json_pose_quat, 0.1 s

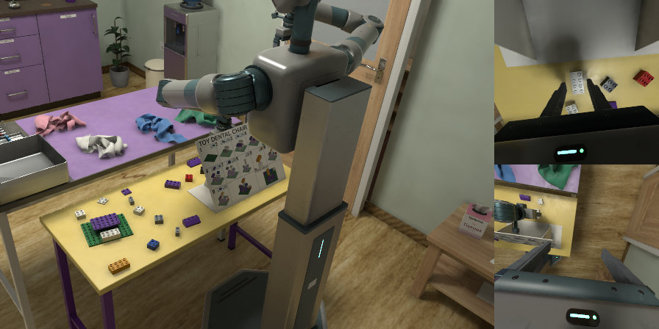R 444 -421 466, 0 0 -100, 0 -100 0, 128. L 498 -130 43, 0 0 -100, -6 100 0, 51. Base. Camera -763 1055 1134, 57 -62 -54, -69 -72 9
{"right": {"position": [0.444, -0.421, 0.466], "rotation": [0.000, -1.000, 0.000, 0.001], "gripper": 0.128}, "left": {"position": [0.498, -0.130, 0.043], "rotation": [0.000, -0.028, 1.000, -0.002], "gripper": 0.051}, "base": [0.000, 0.000, 0.000]}

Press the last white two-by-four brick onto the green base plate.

{"right": {"position": [0.444, -0.421, 0.465], "rotation": [-0.001, -1.000, 0.000, 0.001]}, "left": {"position": [0.500, -0.128, 0.025], "rotation": [0.000, -0.025, 1.000, -0.001]}}
